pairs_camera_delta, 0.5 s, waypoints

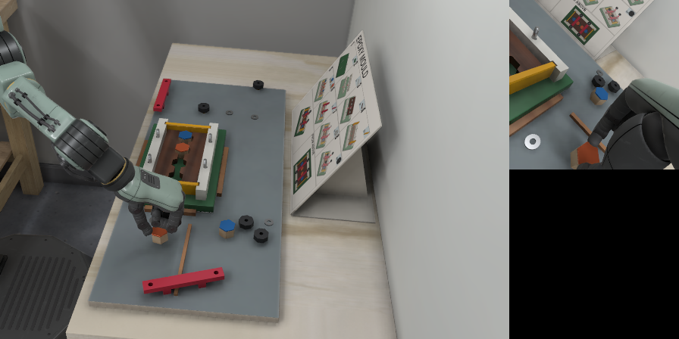R -189 115 1141, -7 77 63, 98 -6 19, 13, tips 19 32 149, 21 76 150, 8 53 80, -13 49 71. Base. Camera 892, 7 -77 -64

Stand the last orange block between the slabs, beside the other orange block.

position x=+5 y=-92 z=+2 rotation rx=+0.0 ry=-0.1 rz=+0.0 grip=-13 thumb thumb_x=+1 thumb_y=+11 thumb_z=-3 index index_x=+1 index_y=-10 index_z=-3 middle middle_x=+0 middle_y=+0 middle_z=-3 ring ring_x=+0 ring_y=+2 ring_z=-3 | base forward=+0 left=+0 turn_left=+0.0
